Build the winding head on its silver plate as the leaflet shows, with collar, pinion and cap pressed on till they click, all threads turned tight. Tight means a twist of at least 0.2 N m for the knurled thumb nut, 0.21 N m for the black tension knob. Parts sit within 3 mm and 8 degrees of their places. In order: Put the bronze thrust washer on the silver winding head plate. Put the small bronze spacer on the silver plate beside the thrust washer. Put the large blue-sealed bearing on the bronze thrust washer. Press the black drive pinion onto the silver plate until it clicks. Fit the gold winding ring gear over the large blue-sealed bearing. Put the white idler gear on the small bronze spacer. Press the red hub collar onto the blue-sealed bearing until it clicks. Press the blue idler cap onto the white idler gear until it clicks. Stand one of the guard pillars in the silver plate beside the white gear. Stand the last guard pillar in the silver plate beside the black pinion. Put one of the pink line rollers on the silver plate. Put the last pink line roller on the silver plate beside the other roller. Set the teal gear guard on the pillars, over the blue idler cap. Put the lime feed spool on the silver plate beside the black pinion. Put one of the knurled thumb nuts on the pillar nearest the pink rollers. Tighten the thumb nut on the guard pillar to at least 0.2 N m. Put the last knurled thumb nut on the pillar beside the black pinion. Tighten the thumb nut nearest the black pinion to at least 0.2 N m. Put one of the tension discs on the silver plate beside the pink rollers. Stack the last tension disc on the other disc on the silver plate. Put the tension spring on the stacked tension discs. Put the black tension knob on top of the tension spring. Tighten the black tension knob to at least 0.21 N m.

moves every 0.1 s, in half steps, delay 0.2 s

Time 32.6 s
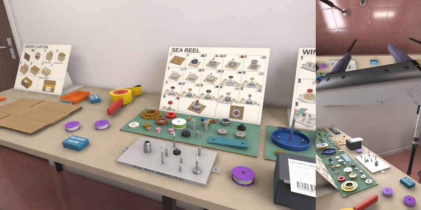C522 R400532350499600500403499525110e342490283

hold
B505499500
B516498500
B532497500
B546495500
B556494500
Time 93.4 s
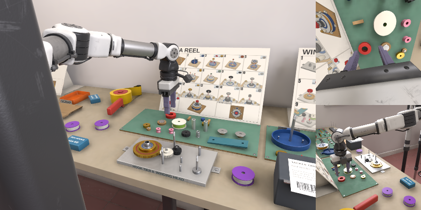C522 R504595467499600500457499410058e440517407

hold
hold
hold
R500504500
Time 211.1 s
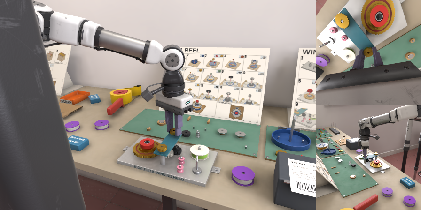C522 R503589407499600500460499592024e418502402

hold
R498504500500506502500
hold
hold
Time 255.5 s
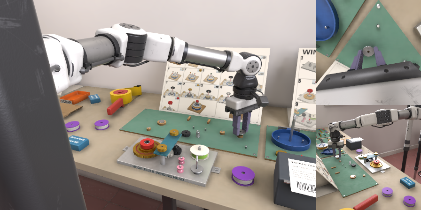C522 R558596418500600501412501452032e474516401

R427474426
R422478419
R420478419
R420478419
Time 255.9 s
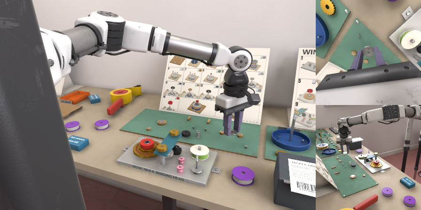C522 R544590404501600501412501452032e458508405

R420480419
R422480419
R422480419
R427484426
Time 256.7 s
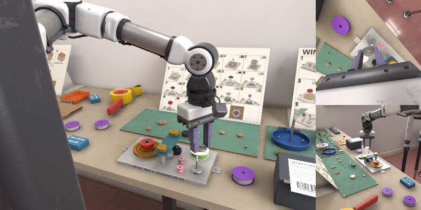C522 R516585376500600500412501452032e436497404

hold
hold
hold
hold
R500502502
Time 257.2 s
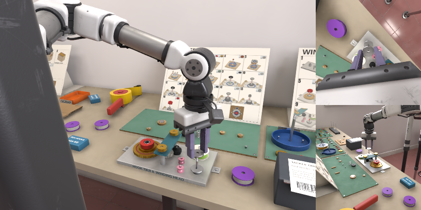C522 R516587376500600500412500452032e436498405

R500506500
R500510500
R500512500
R500510500
R500506500
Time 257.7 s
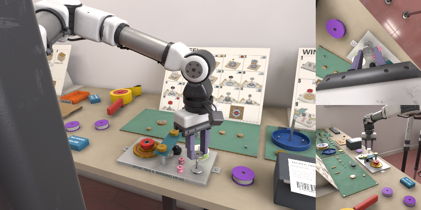C522 R516588376500600500412500452032e437499405

hold
hold
hold
R500504500
R500510500
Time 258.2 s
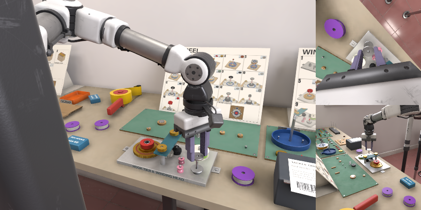C522 R516589376500600500412500452032e437499405

R500520500
R500528500
R500532500
R500530500
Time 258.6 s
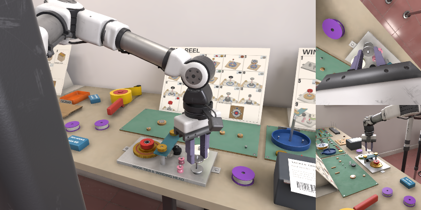C522 R516593376500600500412500452032e437502405

R500524500
R500516500
hold
R500502500
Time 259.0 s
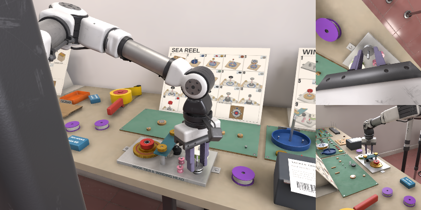C522 R516598376500600500412500452032e439504406

hold
hold
R500500500500500500510
R500500500500500500509
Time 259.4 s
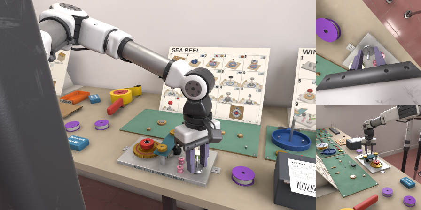C522 R516598376500600500412500452032e439505406

hold
hold
hold
hold
hold
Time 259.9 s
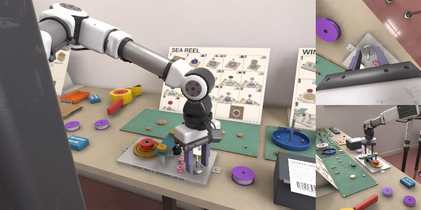C522 R516598376500600500412500452041e439505406

hold
R500490500
R500476500
R500454500
R501440506500498500500
R507444538500496500500
R512462574500494502500
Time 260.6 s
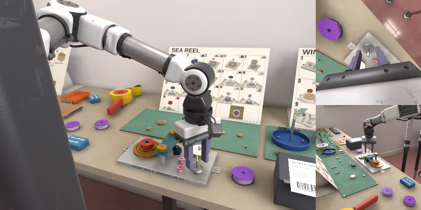C522 R516592376500600500412500452041e437500405

R516484595500492502500
R519500602500492500489
R518510604500490500500
R518512604500490500500
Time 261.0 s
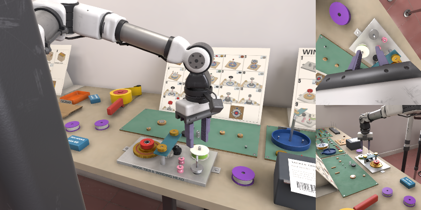C522 R519585394500600500415500447041e435499405

R519514602500490500500
R519516600502490498500
R515522589502492498500
R512526572502492500500
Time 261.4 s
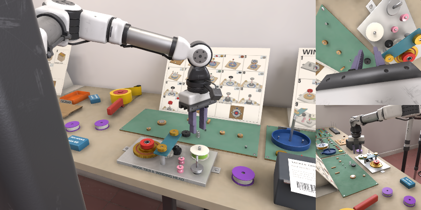C522 R523588412500600499419499442030e438504406

R508528542502494500500
R505524517502494500500
R502516502
hold
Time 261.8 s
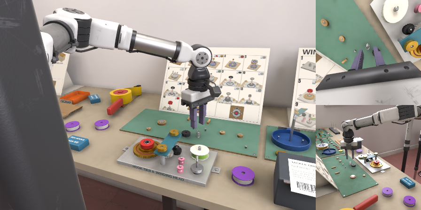C522 R525593424499600500422500438030e441508406

hold
hold
R500504500
R502512500
R502524498
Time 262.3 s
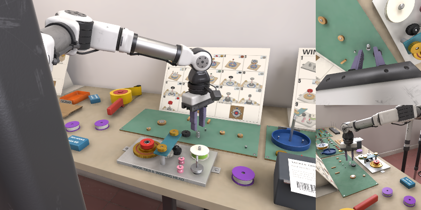C522 R525594424500600501422500437030e441509406

R502532498
R500528500
R500520502
R500510500
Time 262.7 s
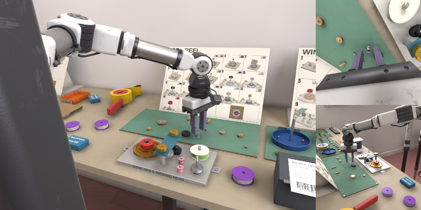C522 R525599424499600500422500437030e442512407

hold
hold
R500500500500500500470
hold
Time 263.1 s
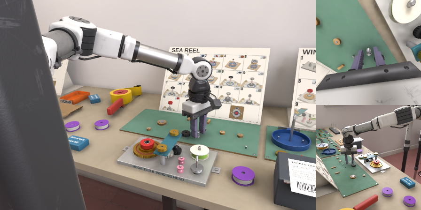C522 R525601424500600501422500437030e443512407

hold
hold
hold
hold
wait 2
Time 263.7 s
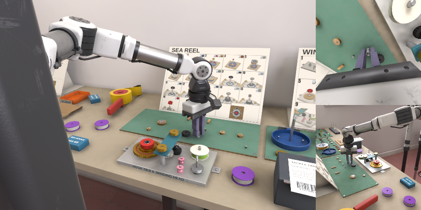C522 R525601424500600501422500437014e443512407

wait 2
R500488500
R499476496
R494462476
R490458449
R485460422
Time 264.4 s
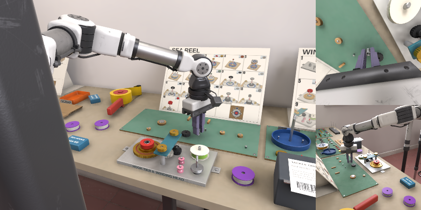C522 R525597422500600501422500437014e441510406

R483466403498500500500
R480470394
R480470394
R480470394
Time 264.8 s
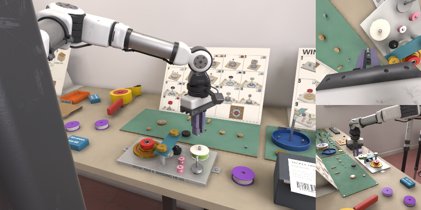C522 R522589404500600501422501437014e436502405

R482472395
R483478403
R484484415
R490500447
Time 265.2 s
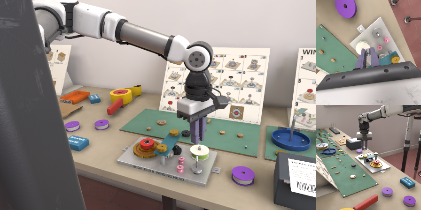C522 R518584383500600501422501437014e435496404

R495514475
R499514494
hold
hold
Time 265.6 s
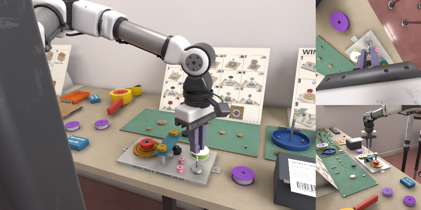C522 R516585376500600500422500437014e436496404

hold
R500502500
R500504500
R500506500
R500510500
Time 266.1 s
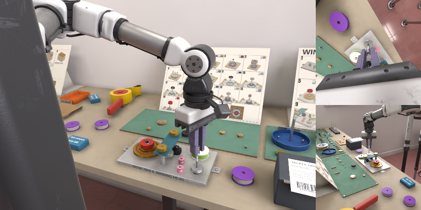C522 R516585376500600500422500437014e436496404

R500512500
R500512500
R500512500
R500512500
